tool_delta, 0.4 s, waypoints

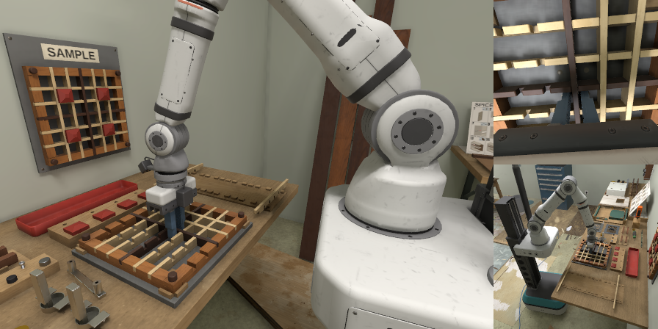R -162 338 524, 0 100 0, 46 0 89, 16. Base. Camera 361, 0 31 95, 100 -1 0

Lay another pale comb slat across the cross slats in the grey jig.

R498504473501501500500 B501500501
